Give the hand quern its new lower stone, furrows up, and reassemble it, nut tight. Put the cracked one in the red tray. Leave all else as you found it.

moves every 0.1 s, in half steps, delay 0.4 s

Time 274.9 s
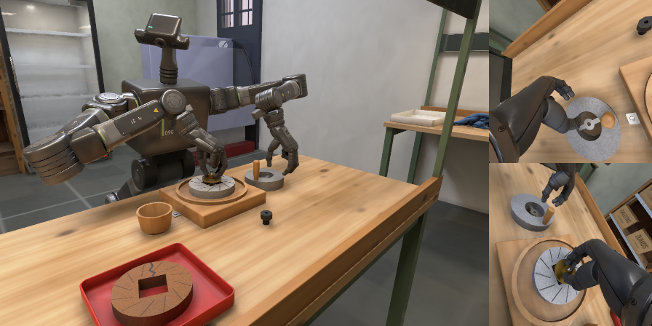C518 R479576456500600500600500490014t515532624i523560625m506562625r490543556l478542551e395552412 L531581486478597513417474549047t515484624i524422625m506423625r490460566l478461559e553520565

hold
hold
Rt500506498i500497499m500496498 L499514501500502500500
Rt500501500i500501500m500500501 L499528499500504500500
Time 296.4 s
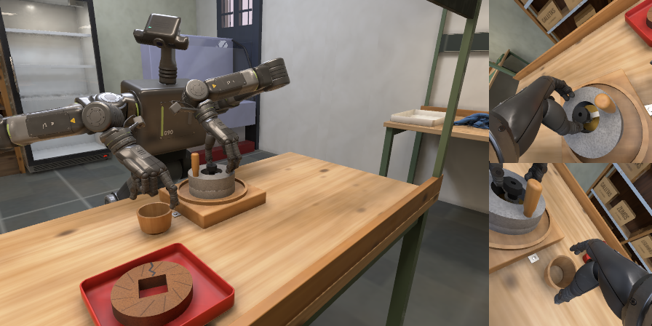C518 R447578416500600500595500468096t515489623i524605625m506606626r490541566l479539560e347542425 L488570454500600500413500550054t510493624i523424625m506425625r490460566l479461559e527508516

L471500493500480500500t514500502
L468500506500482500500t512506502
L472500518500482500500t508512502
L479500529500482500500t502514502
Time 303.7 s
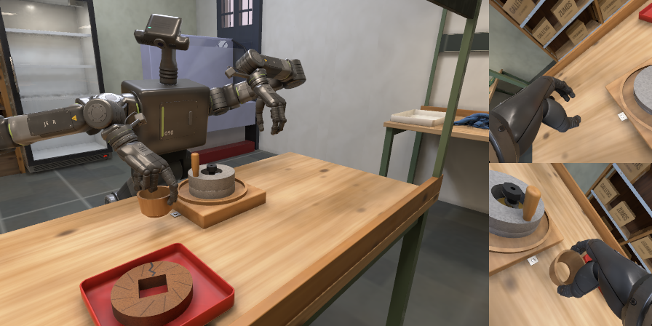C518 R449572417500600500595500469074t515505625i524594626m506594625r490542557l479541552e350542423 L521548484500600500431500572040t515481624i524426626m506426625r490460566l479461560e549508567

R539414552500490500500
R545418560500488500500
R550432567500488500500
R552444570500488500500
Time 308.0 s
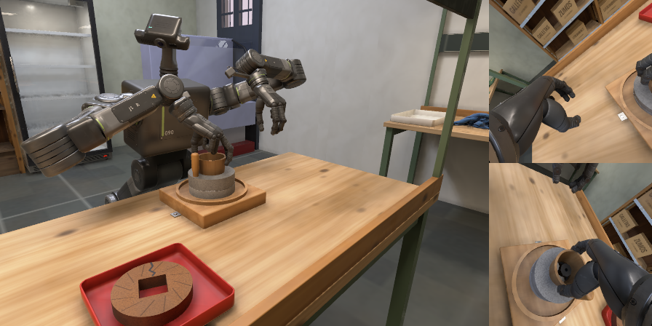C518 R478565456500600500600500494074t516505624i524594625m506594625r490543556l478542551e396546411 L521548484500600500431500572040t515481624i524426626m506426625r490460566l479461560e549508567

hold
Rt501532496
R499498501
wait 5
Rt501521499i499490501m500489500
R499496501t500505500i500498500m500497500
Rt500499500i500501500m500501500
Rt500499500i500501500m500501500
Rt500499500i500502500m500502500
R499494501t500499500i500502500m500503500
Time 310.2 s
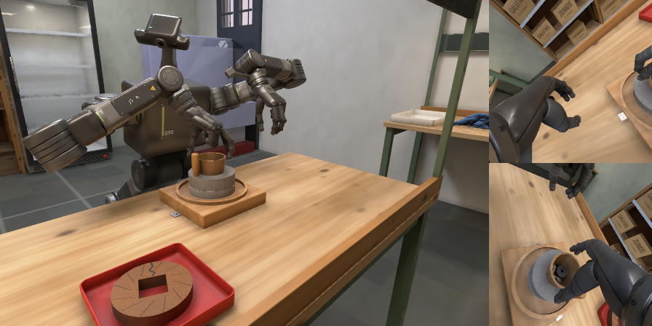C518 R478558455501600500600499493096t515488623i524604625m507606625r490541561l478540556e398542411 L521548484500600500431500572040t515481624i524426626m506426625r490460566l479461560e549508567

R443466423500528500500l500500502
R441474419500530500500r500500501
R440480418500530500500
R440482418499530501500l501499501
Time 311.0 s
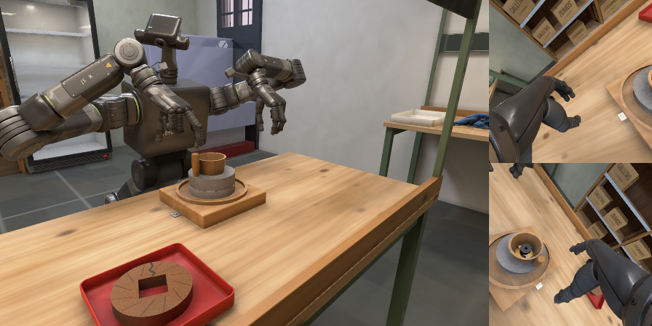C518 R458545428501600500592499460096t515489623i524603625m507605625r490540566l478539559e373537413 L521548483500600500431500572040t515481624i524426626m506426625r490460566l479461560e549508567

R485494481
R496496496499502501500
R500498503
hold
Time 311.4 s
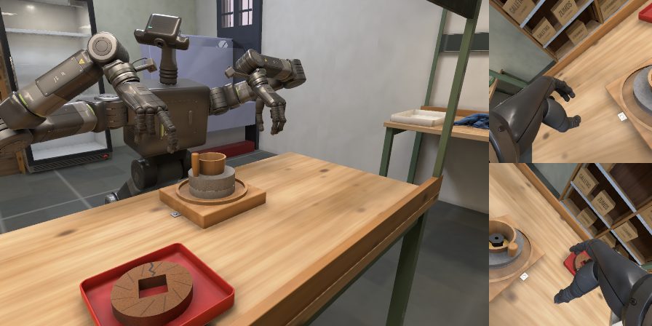C518 R449543416501600501584500446096t515489623i524603625m507605625r490540566l479539560e363537416 L521548483500600500431500572040t515481624i524426626m506426625r490460566l479461560e549508567

Ri500501500
hold
hold
hold
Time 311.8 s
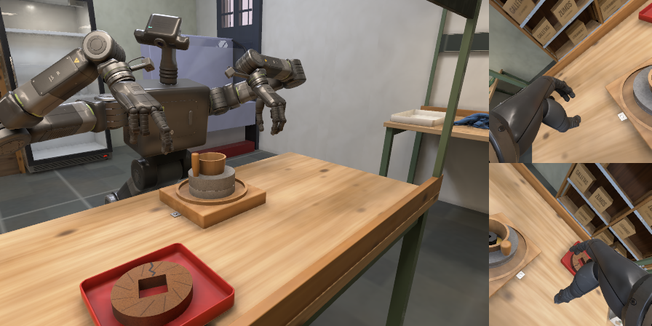C518 R449543415500600501584500445096t515489623i524603625m507605625r490540566l479539560e363537416 L521548483500600500431500572040t515481624i524426626m506426625r490460566l479461560e549508567

hold
hold
hold
hold
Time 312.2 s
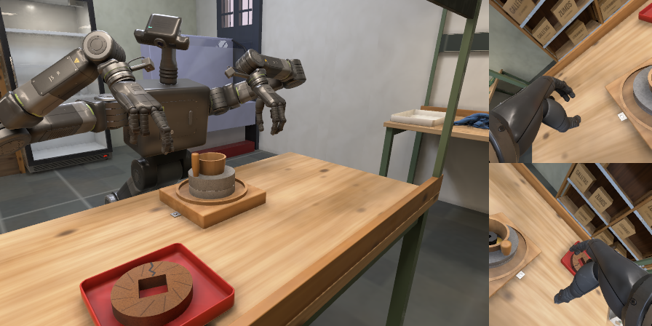C518 R449543415500600501584500445096t515489623i524604625m507605625r490540566l479539560e363537416 L521548483500600500431500572040t515481624i524426626m506426625r490460566l479461560e549508567

hold
hold
hold
hold
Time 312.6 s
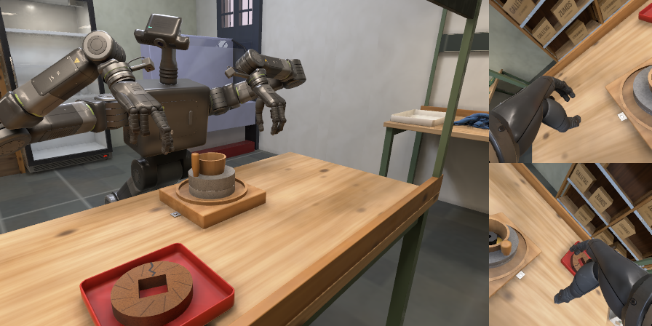C518 R449543415500600501584500445096t515489623i524604625m507605625r490540566l479539560e363537416 L521548483500600500431500572040t515481624i524426626m506426625r490460566l479461560e549508567

done
